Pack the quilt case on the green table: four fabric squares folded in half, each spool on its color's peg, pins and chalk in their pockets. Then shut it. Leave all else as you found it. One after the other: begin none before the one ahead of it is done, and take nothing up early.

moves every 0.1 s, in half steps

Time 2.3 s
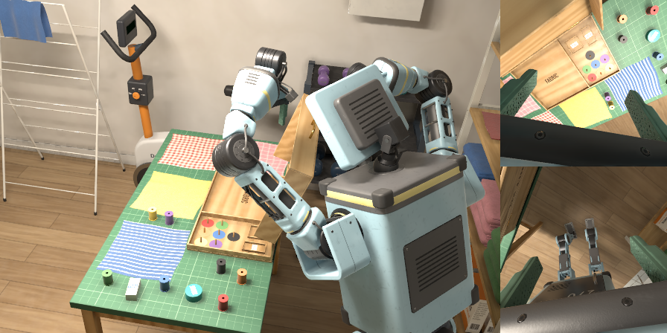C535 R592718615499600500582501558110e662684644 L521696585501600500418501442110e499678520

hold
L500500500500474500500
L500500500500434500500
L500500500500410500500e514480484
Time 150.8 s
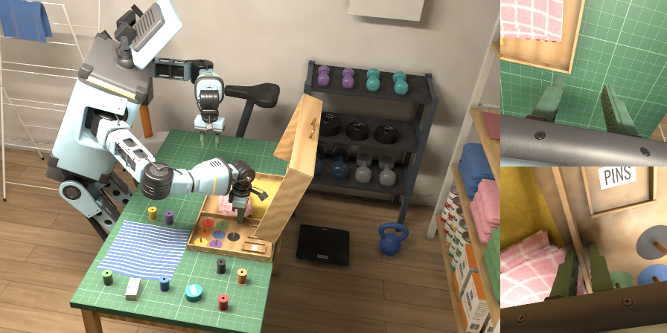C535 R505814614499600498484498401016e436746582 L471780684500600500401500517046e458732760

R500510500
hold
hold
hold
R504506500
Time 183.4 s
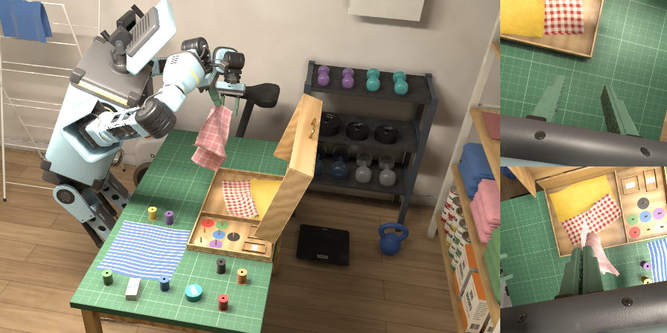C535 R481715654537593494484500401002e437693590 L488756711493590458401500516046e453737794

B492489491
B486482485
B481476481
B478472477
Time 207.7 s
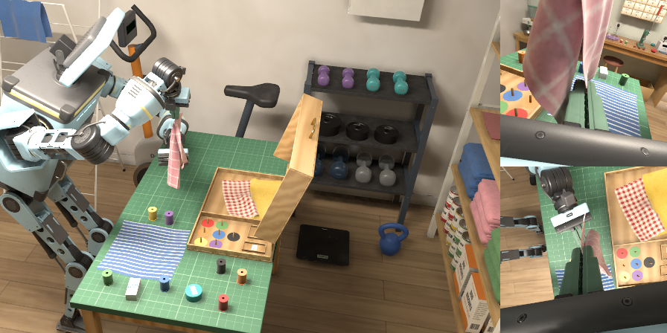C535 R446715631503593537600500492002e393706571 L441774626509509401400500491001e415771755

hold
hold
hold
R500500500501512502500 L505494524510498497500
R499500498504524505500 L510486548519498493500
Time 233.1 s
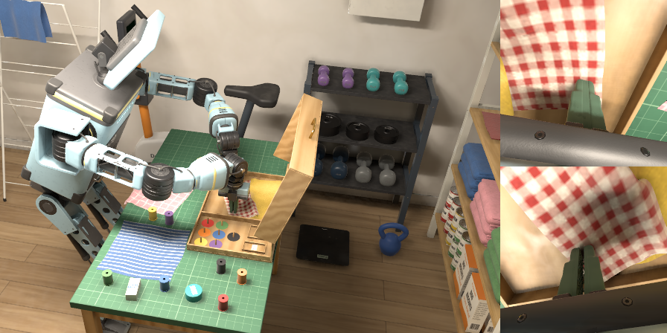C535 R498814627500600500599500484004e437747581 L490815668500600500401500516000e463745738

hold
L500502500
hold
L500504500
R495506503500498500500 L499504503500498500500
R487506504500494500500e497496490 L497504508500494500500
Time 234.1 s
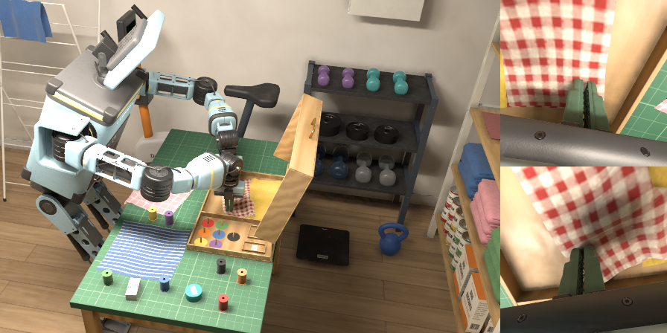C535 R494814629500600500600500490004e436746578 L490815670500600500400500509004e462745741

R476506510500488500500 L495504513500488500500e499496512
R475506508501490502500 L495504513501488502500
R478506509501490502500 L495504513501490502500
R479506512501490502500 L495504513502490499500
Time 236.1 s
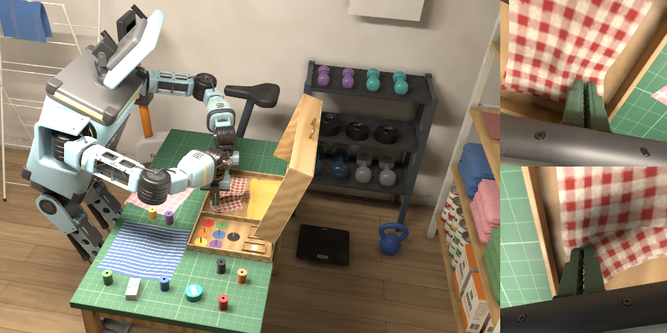C535 R480814637501600500600499498004e435747575 L487815677500600499400500500004e461745749

R498508496499526503500 L499504503502524499500
R498506496499526503500 L501504502502524499500
R496506497501526502500e501498497 L500504500500524500500
R496506497501526502500 L500504500501524502500
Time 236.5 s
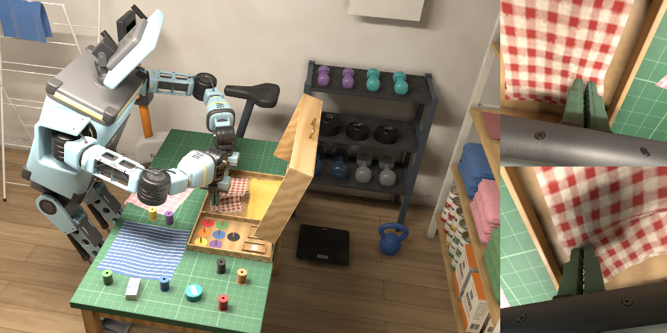C535 R480814637500600500598500479004e435747575 L486815677500600499402500518004e461744749

R498508496498528501500 L501504502501522502500
R498508496498528501500 L501504502500522500500
R498506496501526502500 L500504500500524500500
R498506496501526502500 L500504500502524499500
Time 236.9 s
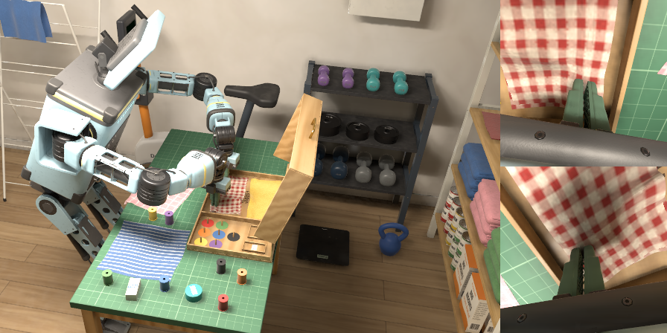C535 R480814636501600500591500460004e434747574 L486815677500600499406500535004e461744749

R498508496501524502500 L500504500502522499500
R497508499499514503500 L501504502500514500500
R497508499498506501500
hold
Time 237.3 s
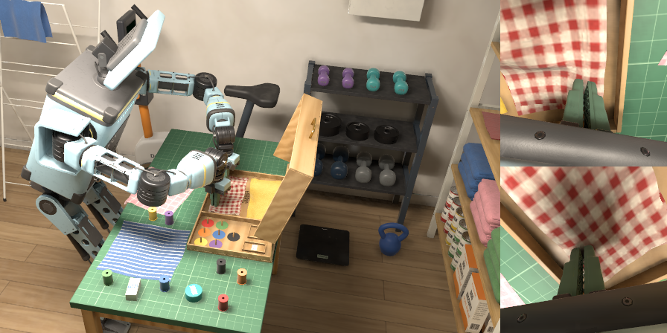C535 R480814636500600500586499450004e434748574 L486815677500600499410501544004e461744749

hold
R499506498 L501504502501494502500
R500506496 L502504504501488502500
R500506496501502502500 L504504503502484499500
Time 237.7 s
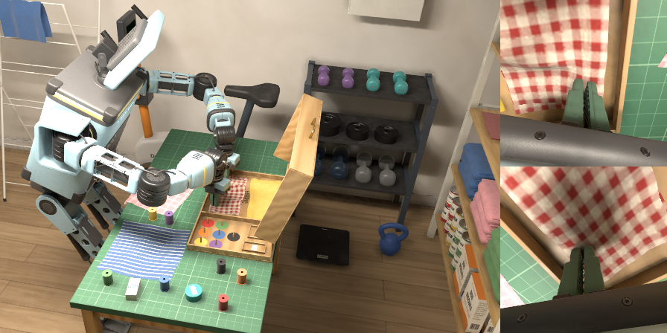C535 R480814636501600500586499449004e434747574 L486815677500600499409500540004e461744749

R502506495 L504504503502484499500
L504504503500484500500
R502506495500502500500 L504504503500486500500
R502498495 L504496503500492500500
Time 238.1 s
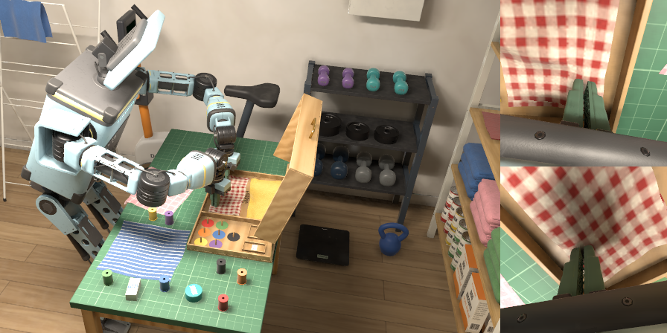C535 R480814636500600500586500449004e434748574 L487815677500600500405500531004e461744749

R500490496 L503488501500496500500e501486502
R502484499 L503480501
R499478498500498500514 L497476499501498497514
R493464490498488496500 L492464493499496494500
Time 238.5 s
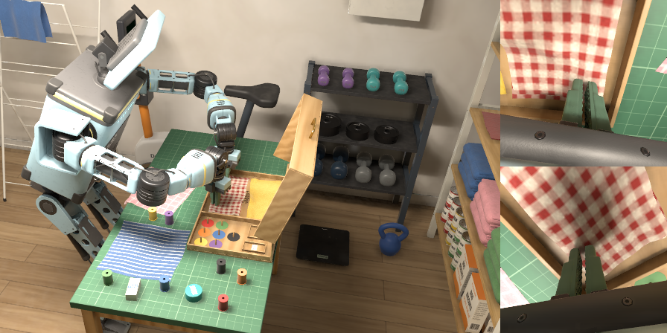C535 R480811635500600500586500449014e434746573 L487811678501600500404501528012e462742750

R489446481496476491518 L490448485497492490520
R487440478496470487500e488458466 L487440482497490490500
R484442477497470488514 L487438482497490490514
R484442477495470489500 L488440484497490488500
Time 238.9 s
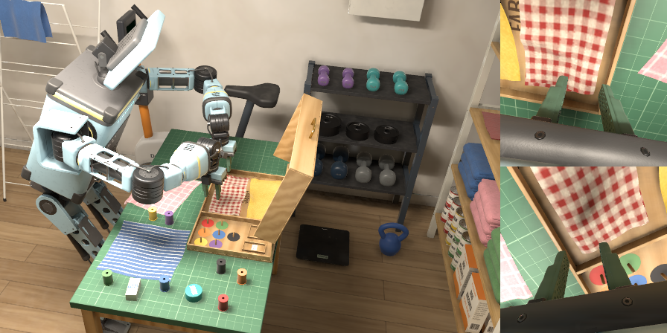C535 R477799630509600498594491467046e431738566 L484798674508600498403508521046e462735750

R486444480495472489500 L488444484498490487500
R492466488497482495500 L493466490
L496490497499498498500
R502502499500500500500 L500502500
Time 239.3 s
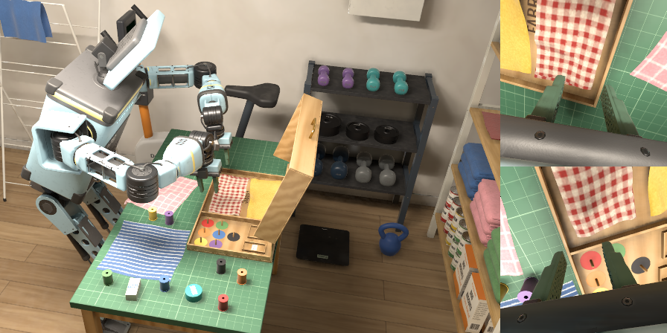C535 R475791628514599497597486481046e429734562 L482791672514599498402514516046e462731750

hold
hold
hold
hold
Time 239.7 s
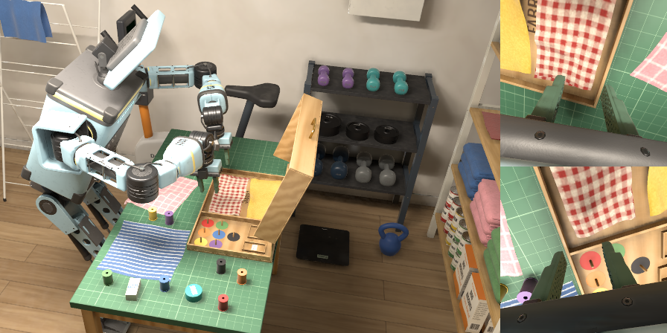C535 R475791627514599497597486480046e429734562 L483791672514599497402514516046e462731750

R498500501
hold
hold
hold
B495499500
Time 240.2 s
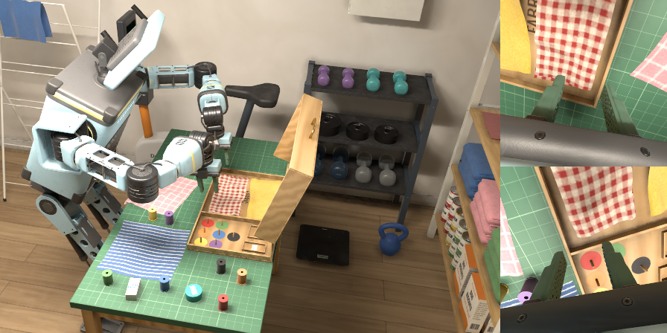C535 R475791628514599497597486480046e429734562 L483791672514599497402514516046e462731750

B483498500
B468497501
R491496500 B457495501
B456495501
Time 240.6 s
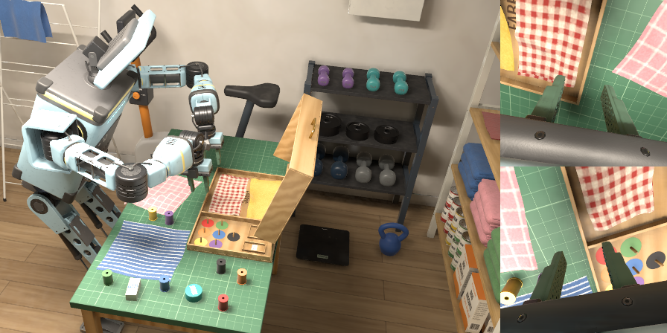C535 R463791628514599497597486481046e417734562 L471791673514599497402514516046e450732750

B465496500
B481498500
hold
hold
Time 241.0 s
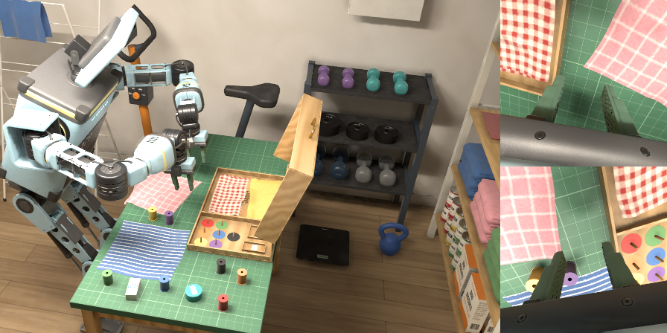C535 R452791629514599497597486481046e407734563 L460790673514599497402515516046e439731751

hold
hold
hold
hold
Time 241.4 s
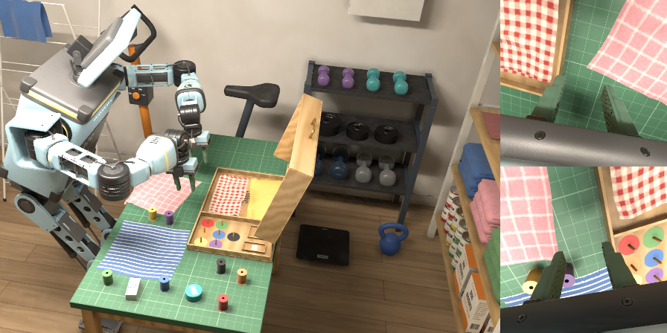C535 R453791629514599497597486481046e407734563 L461791673514599497402514516046e440731751

hold
R461516508502504504500 L470516503502506504500
R421530516502508508500 L439530507502510508500
R405536520503510510500 L427536509503512510500
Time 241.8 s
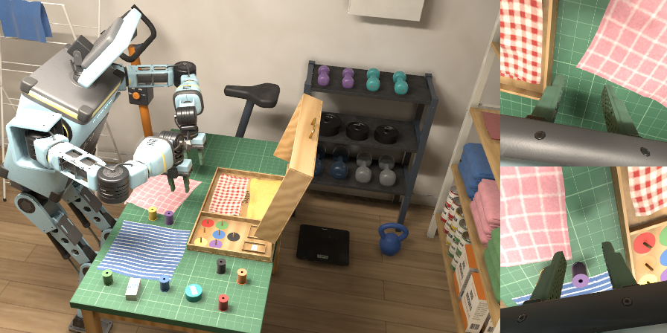C535 R445794631511599498597489478046e406736561 L454794674511599498403511520046e440733752

R407534519503512510500 L427536509503514510500
R409536518503512510500e493520495 L428538508503512510500
R409536518503510510500e495522498 L428538508503512510500
R409536518503510510500e496526502 L428536508503512510500
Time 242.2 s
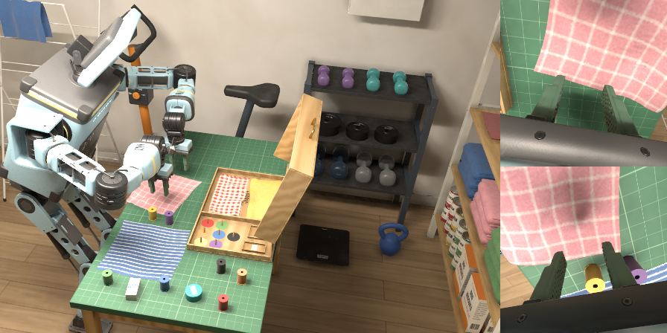C535 R428801634506600499595494470046e405741560 L440801676505600499404505528046e439738754

R413534518501510511500 L433534508503512510500
R448518512 L460520504
R482506504 L487508502
R500502500501500502500 L500500500501500502500
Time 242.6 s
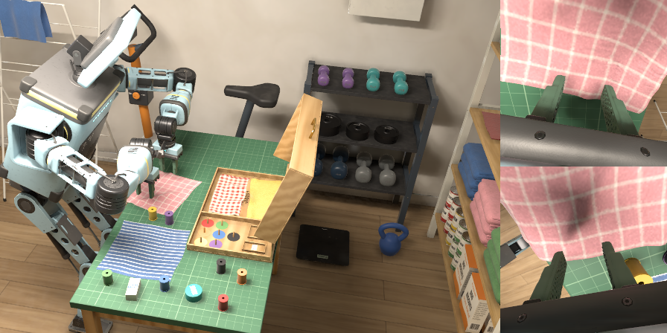C535 R413807637500600499594499465046e404745561 L429807677500600500406500535046e439741754

hold
hold
L500500500
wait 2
R502500499
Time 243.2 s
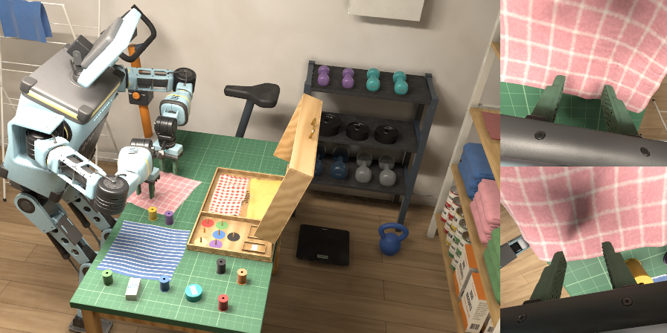C535 R413807637500600500594500465046e404746560 L429807677499600500406499535046e439741754

hold
hold
hold
R498514501 L498516501
R498530501 L496532502
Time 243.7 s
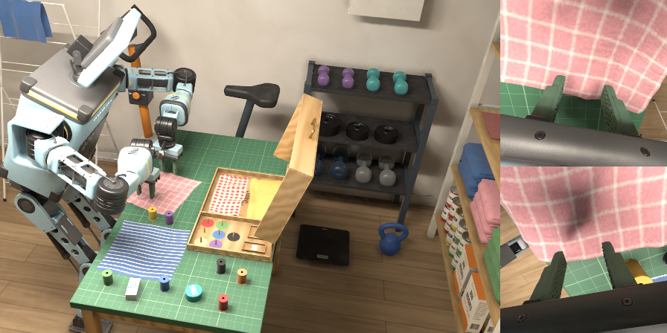C535 R413808637500600500594500465046e404746561 L429808678499600500406499535046e439742753

R498538501 L494538501
R498534501 L494534501
R498528501 L496528502
R500520500 L500520500
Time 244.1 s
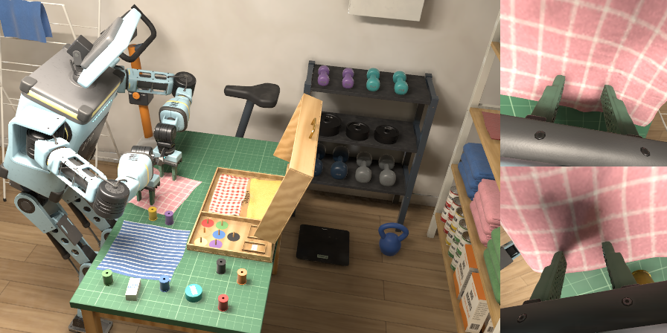C535 R413815637500600500594500465046e404751561 L428815678499600500406499535046e438747753

R500516500 L500516500
R500514500 L500516500e501502497
R500510500 L500510500
R500510500
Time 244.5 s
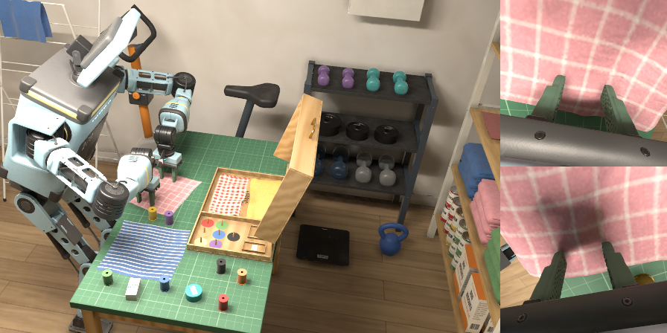C535 R413817637501600499594499465046e403752561 L428817678499600500406499535046e438747753

hold
hold
R500510500501500502490 L500510500500500500490
R500510500501500502490 L500510500500500500490
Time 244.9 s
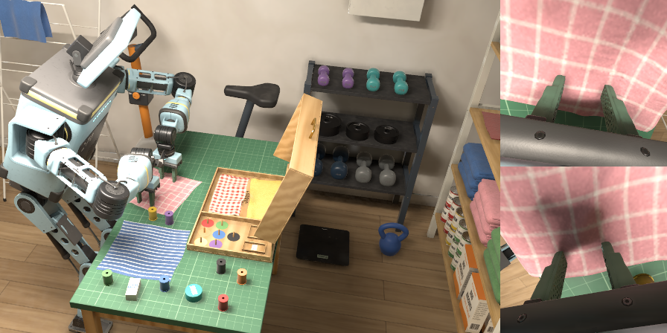C535 R413817637501600499594499465045e404752561 L428817678499600500406499534046e438747753

R500510500501500502490 L500510500500500500490
R500510500501500502490 L503510501500500500490
R497510499501500502490 L503510501500500500490
R497510499501500502490 L503510501500500500490
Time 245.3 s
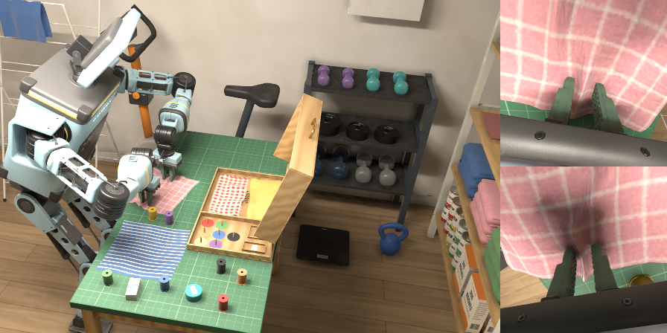C535 R413817637501600499594499465019e404752561 L428817678499600500406499535024e438747753

R497510499501500502490 L501510502500500500490
R499510498501500502491 L501510502502500499491
R499510498501500502495 L503510501502500499493
L503510501500500500495
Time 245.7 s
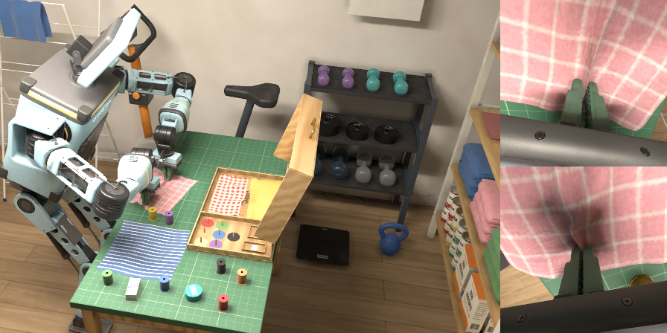C535 R413817637501600500594499465003e403752561 L428817678499600500406499535006e438747753

hold
hold
hold
hold
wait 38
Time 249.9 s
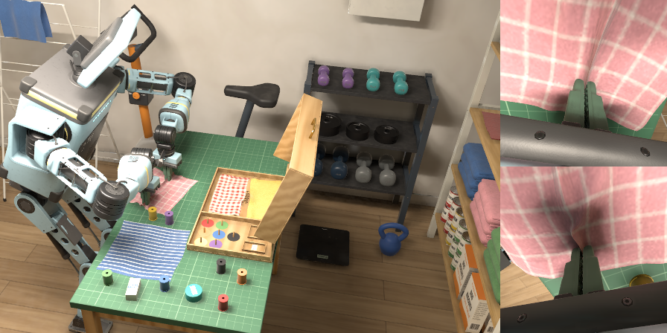C535 R413817638500600500594499465002e403752561 L428817678499600500406500535002e438747753

R502492499 L501490502
R504472498 L504472503
R506456499e505468496 L505456502
R506454499 L502452504
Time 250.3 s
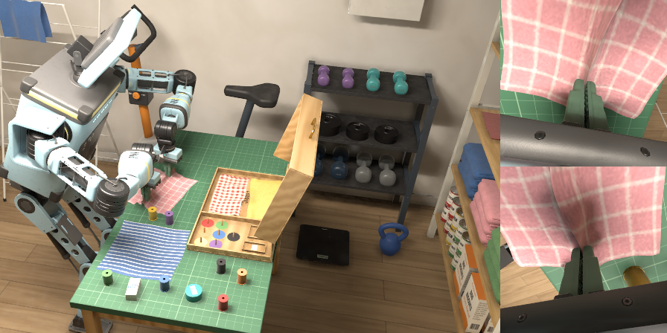C535 R414810637500600500594500465002e404748561 L429810678499600500406499535002e439744754

R512450501500496500500 L505450506500496500500
R519448502500494500500 L509448509500494500500
R524444504500492500500 L512444510500492500500
R522444505500492500500 L512444510502492499500
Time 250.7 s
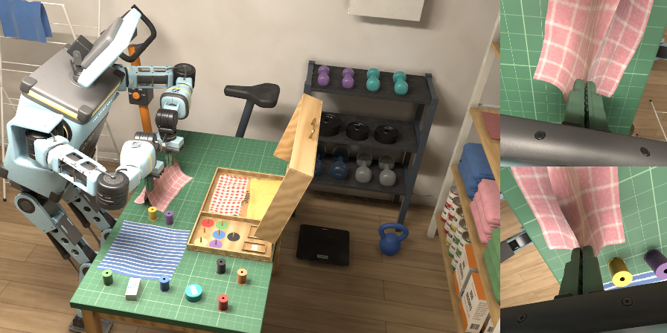C535 R418800638500600500595500469002e405741561 L430800680500600500405500531002e439738757

R522446505500492500500 L512446510500492500500
R526446503500492500500 L513444509500492500500
R538448504499492498500 L524448508500492496500e497464508
R550454502499492494500 L536454505499492494500
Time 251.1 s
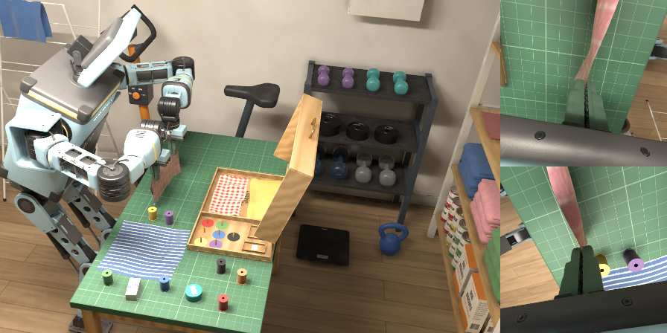C535 R425787639501600500597499475002e407735563 L435786682502600500403502525002e438730759

R555458500498490492500e507468510 L542458504499490494500
R557456499498490492500 L542456504499490494500
R555456502498492492500 L540456505498492492500
R556460501498492492500 L543458506498492492500
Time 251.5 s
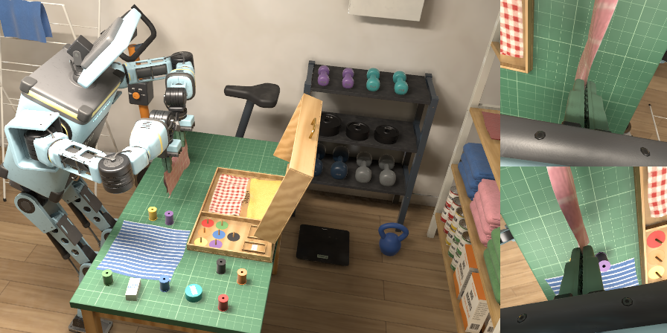C535 R438777639507600499598493482002e409728565 L444777683507600499402507518002e437725761

R568474494497494490500 L559474498497494490500
R579492488499498489500 L575492490499498489500
R582500487499500489500 L581502487499500489500
R582502487498500487500e507494514 L582500487498500487500
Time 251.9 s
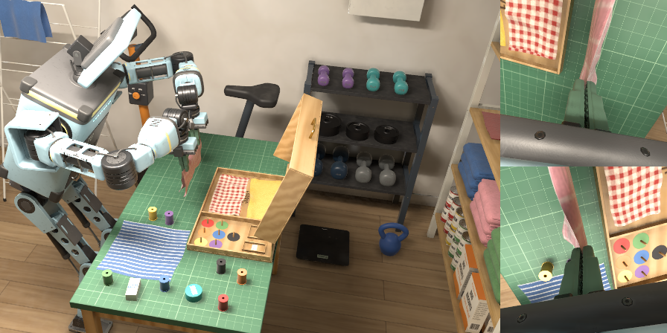C535 R455774636514599498598485484002e411727568 L461775681515599498402515516002e438724759

R582500487498500487500 L582500487498500487500
R582498487498500487500 L581498487498500487500
R582502487498500487500 L581500487498500487500
R581502487498500487500 L580500486497500488500
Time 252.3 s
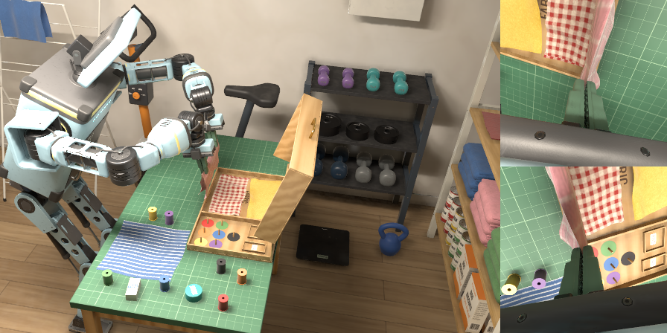C535 R473774633523597497596477484002e413727573 L479774678524597496404524516002e439724753

R572506487497502488500 L571504490497500490500
R560510491497502488500 L560508491499500489500e504500480
R556512491499500489500e509502518 L556512491499500489500
R555512489499500489500 L554512492497500490500
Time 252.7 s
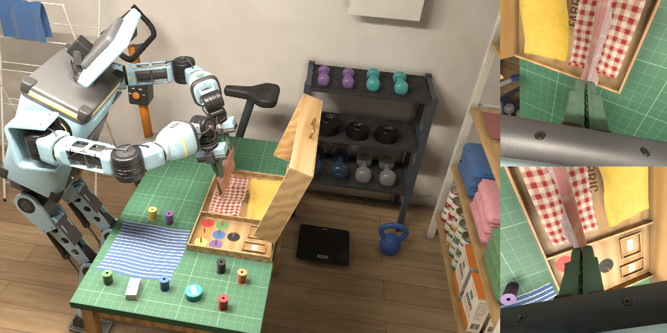C535 R486776631530595495594469484002e415728578 L492776675530595495406531515002e440725748

R556510491499500489500 L556512491497500490500
R556514493497500490500 L556512491499500489500
R557512490497500490500 L555512493500500491500
R551510491498500492500 L550510493498500492500
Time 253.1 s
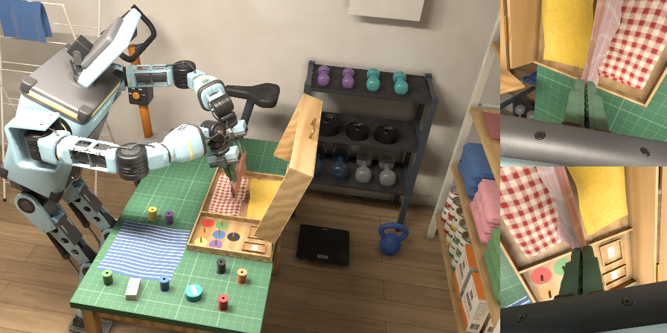C535 R499779629537593494592463485002e417730583 L504779673537593494408537515002e441727742

R530506494499500494500 L531506496
L511502499
R500500500
hold
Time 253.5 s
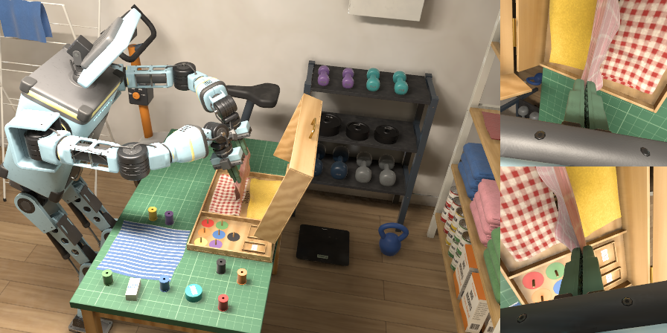C535 R501779629538592494591461485002e418731585 L507779673538592494409539515002e442728740

hold
hold
hold
hold
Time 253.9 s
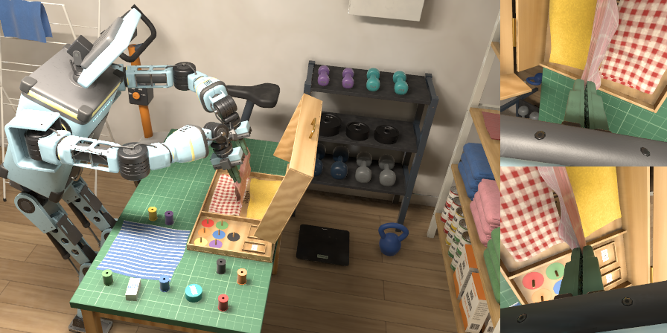C535 R501779629538592494591461485002e418731586 L507779673538592494409539515002e442728740

hold
hold
hold
hold
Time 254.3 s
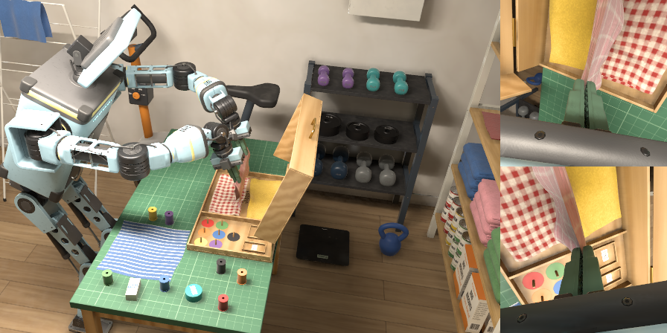C535 R501779629538592494591461485002e418731586 L507779673538592494409539515002e442728740

hold
hold
hold
hold
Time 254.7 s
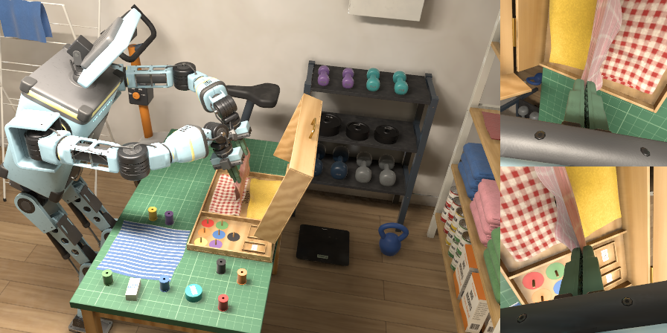C535 R501779629538592494591461485002e418731585 L507779673538592494409539515002e442728740

hold
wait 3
R521506497499500498500 L521504497500500496500
R541510493499500494500 L541510493499500494500
R549512492498500492500 L548514494499500494500
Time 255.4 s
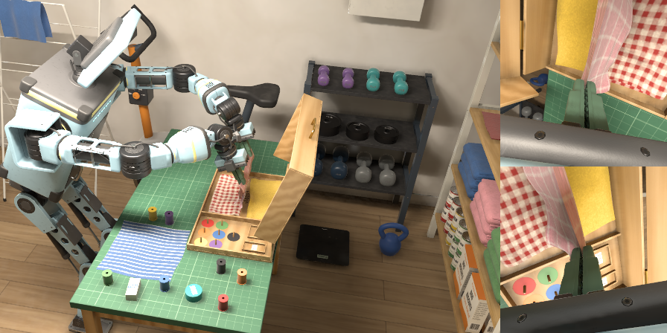C535 R507781628541591493590459485002e419732589 L513781672541591493410541514002e442729737

R547512491499500494500 L546512493499500494500
R534512492499500494500 L533512495499500494500
R522514494 L521514498
R516516497 L517514498500500496500
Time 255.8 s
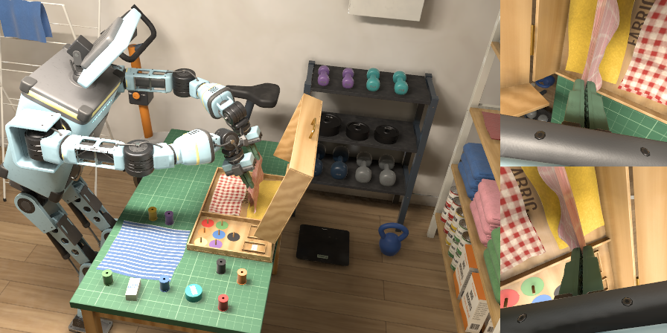C535 R514784627544590493589456486002e420734595 L519784671544590493411544514002e442732731

R515516495499500498500 L514514497
R505516497 L506516499
R496516500 L496516502
R492514502 L492514502
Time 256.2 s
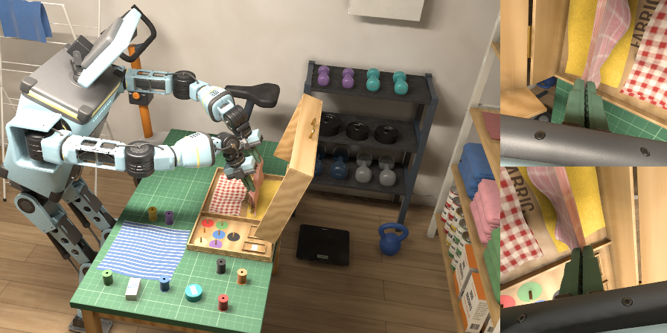C535 R514787626544589493588455486002e420736596 L520787671545589493412545514002e442734730

R492514502 L491514504
R487514502e497498484 L487514504
R479514503 L479514503501500502500
R477510502501502502500 L478512504
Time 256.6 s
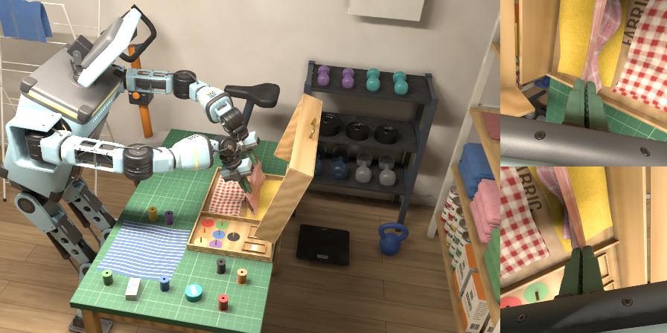C535 R511790627544589493588455486002e420736593 L516790671544589493412545514002e442735733

R475512503 L478512504501500502500
R472514502499500503500 L473514504499500503500
R469516504 L470516506499500503500
R467516505500500504500 L468516507502500504500
